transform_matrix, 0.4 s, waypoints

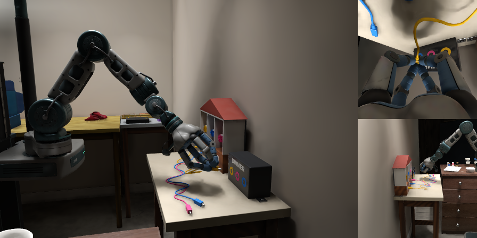R 674 -227 93, 66 -36 -65, 74 40 53, 9, tips 0 -18 155, 17 0 156, 0 10 157, -7 0 157. Base. Camera 515 -1008 371, 7 98 -17, 100 -7 0
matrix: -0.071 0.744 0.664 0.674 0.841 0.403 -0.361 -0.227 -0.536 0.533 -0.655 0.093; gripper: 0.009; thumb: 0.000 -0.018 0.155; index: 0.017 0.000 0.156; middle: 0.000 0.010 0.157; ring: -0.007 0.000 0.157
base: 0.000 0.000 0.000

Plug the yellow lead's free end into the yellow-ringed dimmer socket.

matrix: -0.318 0.575 0.754 0.682 0.777 0.614 -0.141 -0.203 -0.544 0.541 -0.642 0.096; gripper: 0.000; thumb: 0.000 0.003 0.143; index: -0.015 -0.001 0.134; middle: 0.000 -0.026 0.130; ring: 0.028 0.000 0.128
